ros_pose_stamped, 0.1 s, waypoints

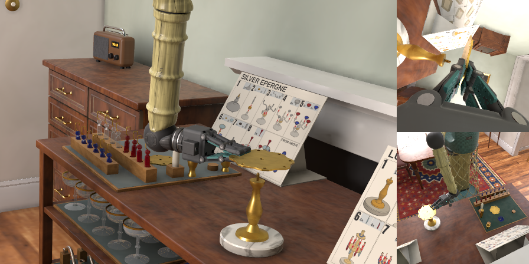R 722 -505 210, 44 -90 2, -1 1 100, 4. Base. Camera -111 -1728 657, 49 83 -26, 87 -49 7
pose: {position: {x: 0.7217, y: -0.5052, z: 0.2101}, orientation: {x: 0.683, y: 0.158, z: 0.162, w: 0.694}}
gripper: {position: 0.0038}
base: {forward: 0.0000, left: 0.0000, turn_left: 0.000}

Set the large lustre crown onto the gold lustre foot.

pose: {position: {x: 0.7198, y: -0.5092, z: 0.2106}, orientation: {x: 0.680, y: 0.156, z: 0.161, w: 0.698}}
gripper: {position: 0.0002}
base: {forward: 0.0000, left: 0.0000, turn_left: -0.002}
